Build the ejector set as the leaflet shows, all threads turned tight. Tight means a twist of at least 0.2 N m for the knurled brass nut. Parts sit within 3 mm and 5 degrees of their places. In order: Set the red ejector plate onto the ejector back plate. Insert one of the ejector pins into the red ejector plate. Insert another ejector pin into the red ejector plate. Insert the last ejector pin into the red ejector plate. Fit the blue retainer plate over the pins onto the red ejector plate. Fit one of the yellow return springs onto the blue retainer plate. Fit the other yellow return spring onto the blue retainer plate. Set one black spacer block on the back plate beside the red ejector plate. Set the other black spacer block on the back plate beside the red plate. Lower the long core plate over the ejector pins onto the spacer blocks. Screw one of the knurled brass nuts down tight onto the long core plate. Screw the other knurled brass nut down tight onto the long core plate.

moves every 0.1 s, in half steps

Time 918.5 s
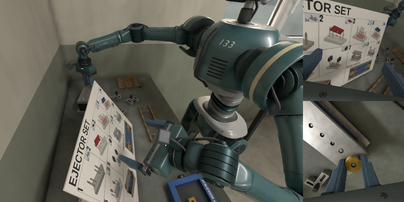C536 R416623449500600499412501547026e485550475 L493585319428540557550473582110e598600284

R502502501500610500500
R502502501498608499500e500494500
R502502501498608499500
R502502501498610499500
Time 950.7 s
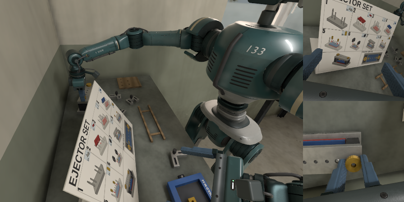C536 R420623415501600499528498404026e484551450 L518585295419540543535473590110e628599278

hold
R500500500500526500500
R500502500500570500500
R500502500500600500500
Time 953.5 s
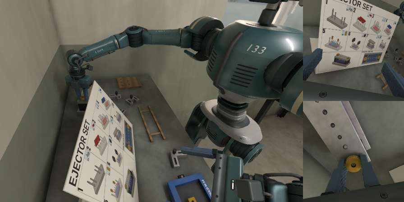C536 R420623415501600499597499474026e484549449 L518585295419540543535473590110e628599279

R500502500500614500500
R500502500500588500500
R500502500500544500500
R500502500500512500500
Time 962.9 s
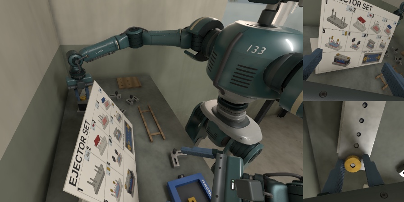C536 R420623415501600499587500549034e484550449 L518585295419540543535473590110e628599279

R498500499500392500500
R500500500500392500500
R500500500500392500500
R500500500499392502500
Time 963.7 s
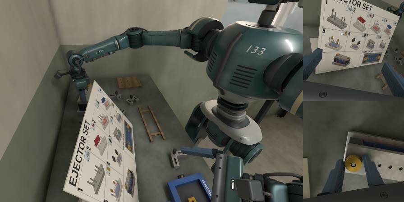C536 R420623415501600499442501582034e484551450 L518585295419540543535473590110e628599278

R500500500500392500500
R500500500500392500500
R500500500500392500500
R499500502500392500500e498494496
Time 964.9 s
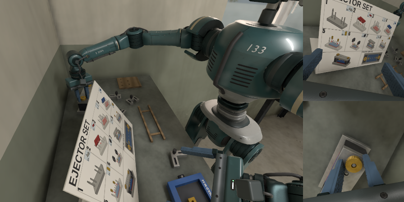C536 R420624415501600499431500428034e484551450 L518585295419540543535473590110e628599279

hold
hold
hold
R500500500500526500500
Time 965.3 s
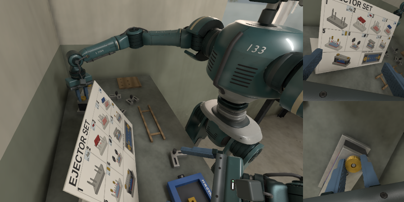C536 R420624415501600498431499428026e484551450 L518585295419540543535473590110e628599279

R500500500500568500500
R500500500500600500500
R500500500500610500500
R502500501500612500500
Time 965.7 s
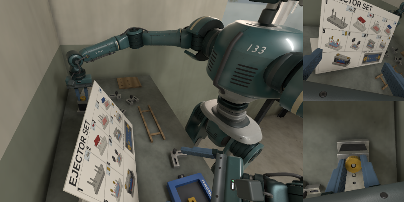C536 R420624415500600499402500481026e484551450 L518585295419540543535473590110e628599279

R502500501498612499500
R502500501498612499500
R502500501498612499500
R502500501500612500500
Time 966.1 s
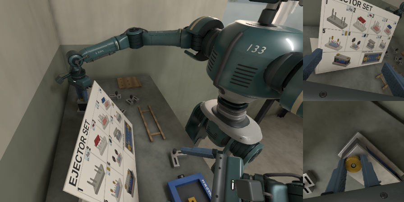C536 R420624415500600499419501559026e484551450 L518585295419540543535473590110e628599279

R502500501500612500500e497490498
R502500501498614499500
R502500501498614499500
R502500501498612499500
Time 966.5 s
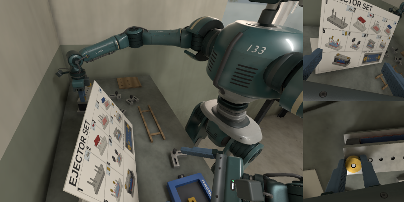C536 R420624415500600499477501597026e484550449 L518585295419540543535473590110e628599279

R502500501498612499500
R502500501498612499500
R502500501498612499500
R502500501500590500500
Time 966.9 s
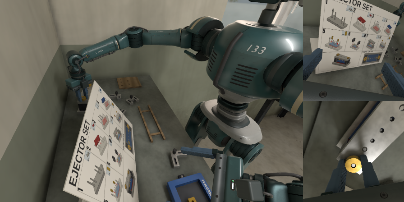C536 R420624415501600498562501578027e484550449 L518585295419540543535473590110e628599279

R500500500500548500500
hold
hold
R500500503500530500500
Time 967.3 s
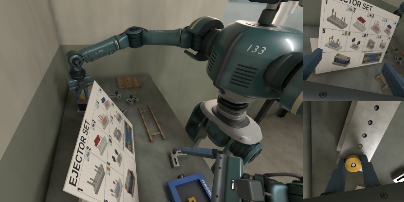C536 R420624414501600498577500563027e484550449 L518585295419540543535473590110e628599279

R500500503500556500500
R500500503500544500500
hold
hold
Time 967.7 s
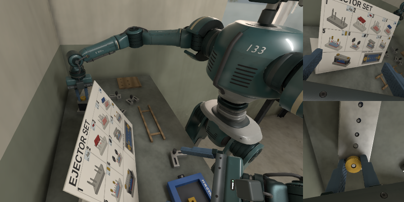C536 R420624415500600499591500542026e484550450 L518585295419540543535473590110e628599279

hold
R503500500501544498500
R503500500501584498500
R500500500500602500500
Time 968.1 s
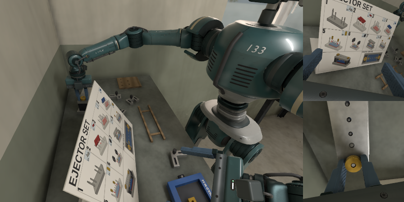C536 R420624415501600499599499514027e484550449 L518585295419540543535473590110e628599279

R502500501500596500500
R502500501500560500500
R500500500500524500500
hold
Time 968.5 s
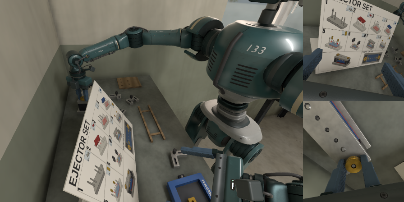C536 R420624415501600499595499469027e484550449 L518585295419540543535473590110e628599279

hold
R501500498498500499511
hold
R500500500500500500500
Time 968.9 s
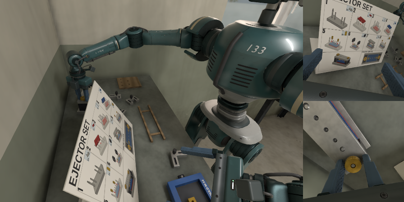C536 R420624415501600499595498469038e484550449 L518585295419540543535473590110e628599279

hold
hold
hold
R500484500
R500466503499500502505
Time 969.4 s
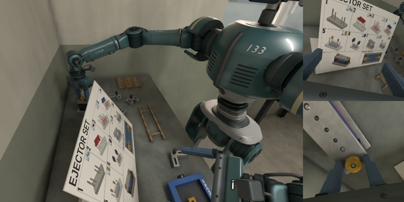C536 R420624415501600499595499469038e484550450 L518585295419540543535473590110e628599279

R505450518498500510500e512464550
R510444538498500520512
R517444556497500529500
R519450564496500534506
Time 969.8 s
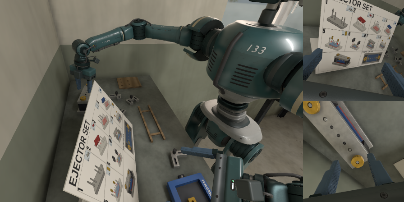C536 R421613420490600498595509469050e489542465 L518585295419540543535473590110e628599279

R520454565495500535500
R520456563495500535504
R518462551497500529500
R514472536498500520500
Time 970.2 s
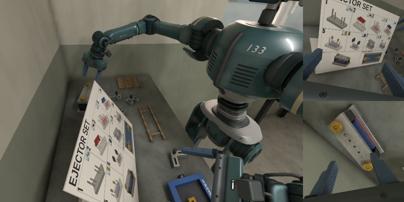C536 R425603434465594496589532468060e504541485 L518585295419540544535473590110e628599279

R506486519498500510500
hold
R500500500
hold
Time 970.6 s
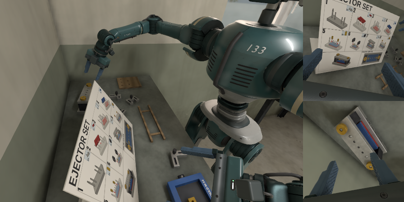C536 R427600438458591495587538468060e507541488 L518585295419540543535473590110e628599279

hold
hold
hold
hold
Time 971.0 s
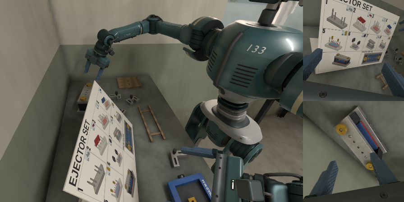C536 R427600438459591495587538468060e507541488 L518585295419540543535473590110e628599279

hold
hold
hold
hold
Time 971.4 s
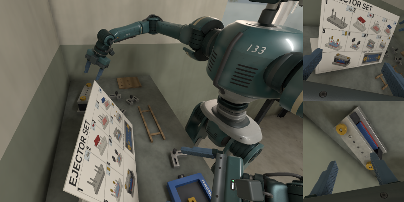C536 R427600438459591495587538468060e507541488 L518585295419540543535473590110e628599279

done
